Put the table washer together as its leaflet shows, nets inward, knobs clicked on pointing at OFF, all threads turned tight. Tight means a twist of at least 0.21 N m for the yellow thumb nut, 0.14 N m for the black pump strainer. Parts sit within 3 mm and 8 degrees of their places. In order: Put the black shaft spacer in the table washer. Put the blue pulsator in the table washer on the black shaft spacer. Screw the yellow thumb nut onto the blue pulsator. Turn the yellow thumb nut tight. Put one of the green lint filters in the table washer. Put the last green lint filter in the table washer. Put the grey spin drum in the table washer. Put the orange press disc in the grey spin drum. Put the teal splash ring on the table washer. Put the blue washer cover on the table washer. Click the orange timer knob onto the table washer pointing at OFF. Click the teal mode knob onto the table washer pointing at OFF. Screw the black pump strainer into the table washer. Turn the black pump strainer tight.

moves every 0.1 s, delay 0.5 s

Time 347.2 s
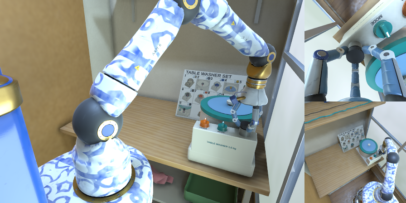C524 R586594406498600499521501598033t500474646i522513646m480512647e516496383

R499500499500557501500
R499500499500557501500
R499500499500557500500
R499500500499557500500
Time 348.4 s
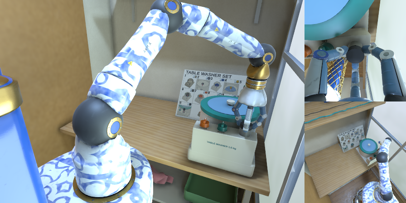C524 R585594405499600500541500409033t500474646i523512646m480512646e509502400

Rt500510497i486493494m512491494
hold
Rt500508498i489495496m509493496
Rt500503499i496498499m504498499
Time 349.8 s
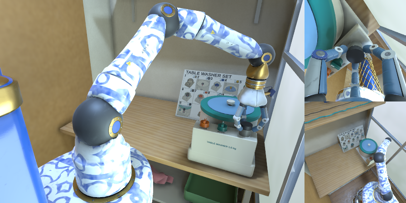C524 R585594406499600500491499400040t500471646i525514647m477513647e508506405

R500500499500443500500
R501499499500443500500
R501500501500443500500
R501500500500443500500
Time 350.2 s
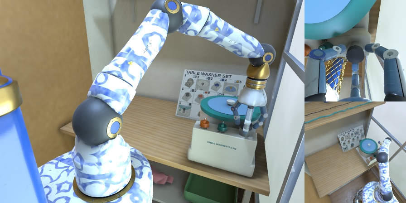C524 R585594405499600499561500421050t500467646i529517647m471517647e509502400

R500499500500444500500
R501499500500443500500
R500500500500443500500e505498489
R500500501500443500500
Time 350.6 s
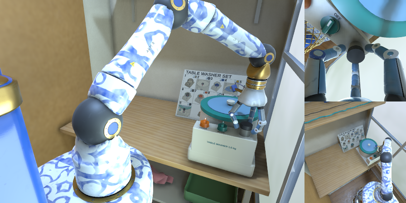C524 R586594405499600499600501492050t500467646i529517647m471517647e512499394

R500499501500443500500
R500499501500443500500
R500500501500443500500
R500500501500444500500
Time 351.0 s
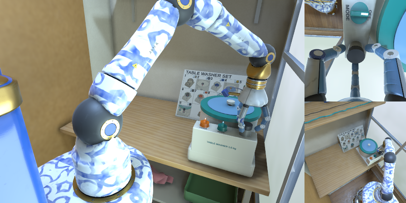C524 R586594405499600499573501569050t500467646i529517647m471517647e514497388

R500500500500444500500
R499500500500443500500
R499500500500444500500t500502500i497498500m503498500
R499499500500452500500t500505500i495497500m505497500
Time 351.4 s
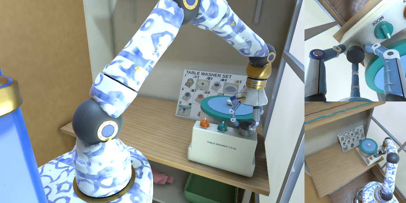C524 R586594406499600499498501600050t500467646i529517647m471517647e516496383

R500500500500463500500
R500500500500479500500t500504501i495497500m505497500
Rt500504501i495497500m505497500
Rt500505500i495497500m505497500
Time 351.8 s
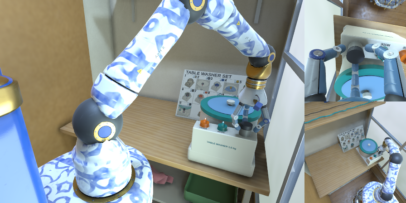C524 R586594406499600499425500566050t500467646i529517647m471517647e519495377

Ri499500499m506497499
Rt500507497i492496496m508496496
R500500500500502500500t500512495i485491493m514492493
R500500500500514500500i484491493m514491493e497500506
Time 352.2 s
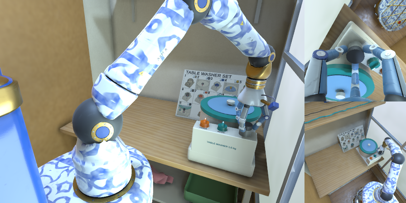C524 R586594406499600499404499527039t500472647i524514647m476513647e520495374

R500500500500528500500
R500499500500542500500
R500499500500551500500
R500500500500556500500t500513495i483491493m516490492
R500500499500556500500t500514494i481490491m517489491
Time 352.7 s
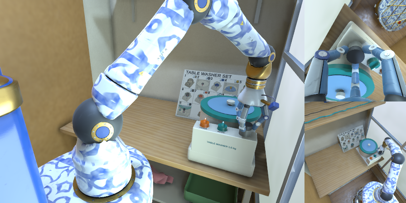C524 R586594406499600499404499528035t500475647i523513647m479513647e520495374

R500500499500556500500t500516493i480489490m519488490
R500500499500557500500
R500499499500556500500
R500499499500556500500t500515494
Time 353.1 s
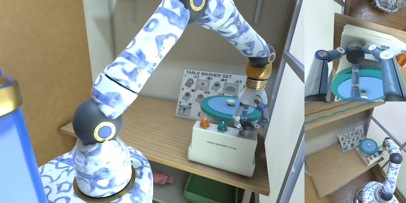C524 R586594406499600499433500575034t500475647i523513646m479513647e518495378

R500500499500556500500e494503515
R500500499500557500500
R500499499500557500500
R499500499500557500500
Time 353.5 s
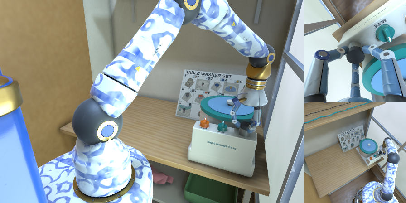C524 R586594405499600499510501600033t500475646i522513646m479512647e516496383

R499500499500556500500
R499499499500556500500
R499500499500556500500i479491491
R499500500500555500500t500510496i484495494m511490494e494508516
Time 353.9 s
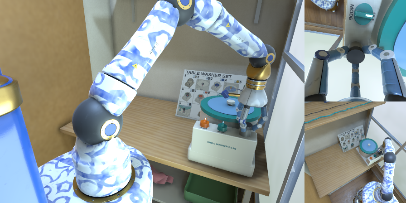C524 R586594405499600499579501561033t500475646i522512646m479513647e514497389

R500499500500548500500t500512495i480496493m512488493
R500500500500538500500t500514495i476498491m511484492
R500500500500522500500t500515493i472498489m513482490
Ri473501490m512478491
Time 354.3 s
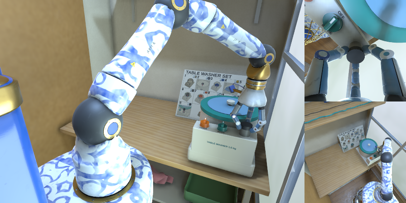C524 R585594405499600499599501483033t500475646i524511646m480513646e512499394

Ri473502490m510477491
Ri473503490m509476490
Rt500511496i479499493m510483493
Rt500504499i493500498m503494498
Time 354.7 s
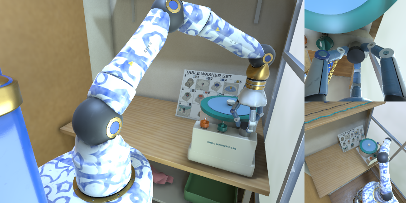C524 R585594406499600500566500425034t500475646i526506646m483517646e510502399

Rt500499500i501500500m499500500
Rt500499500i501501500m499501500
Rt500498500i501501500m498501500
Rt500498500i501502500m498501500
Rt500495500i503505500m493502500
Rt500494500i504507500m491500501
Ri501507500m491498501
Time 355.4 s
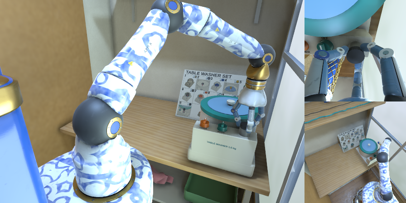C524 R585594405499600500561500421035t500474647i526506646m484519646e510502399

Rt500498500i500505500
Ri498503500m497498500
Rm498499500
hold
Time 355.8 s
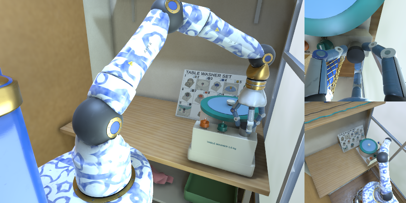C524 R585594405499600499560500420043t500470647i529510647m479520646e510502399

Ri500501500
R500499500
R500494500
R500488500t500499500i501501500m499500500
R499477499501500498500t500493500i506503500m494503500
R497467498502500496500t500488500i510506500m489506500
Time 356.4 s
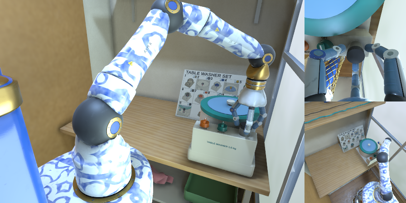C524 R585594405499600499560500420050t500467647i529516647m472517647e510502399

R492464496505500489500
R487467494508500482500
R483475492509500479500
R484482492509500481500
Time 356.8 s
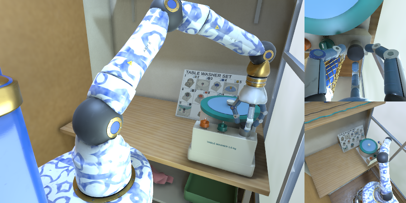C524 R585591405499600500560500420051t500466647i530517647m471517647e509501399

R488488495507500486500
R493493497504500491500
R497497499502500495500
hold
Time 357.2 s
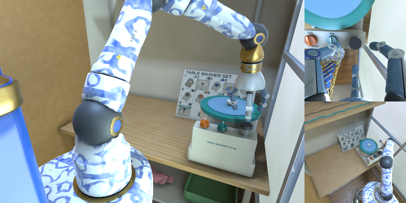C524 R582577404519598508560495420073t500455647i539522647m461523647e497489391

hold
R500500500
hold
hold
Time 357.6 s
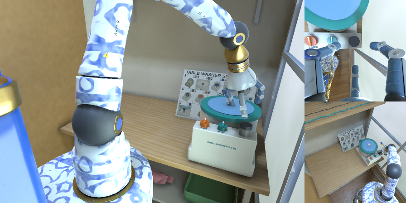C524 R578572402537591517559492420074t500455647i539523647m461523647e484479377

hold
hold
hold
hold
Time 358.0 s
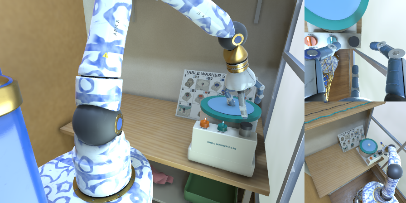C524 R578572402537591517559491420074t500455647i539523647m461523647e483479376

hold
hold
hold
hold
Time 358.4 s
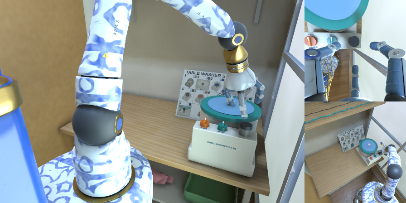C524 R578572402537591517559491420074t500455647i539523647m461523647e483479376

done
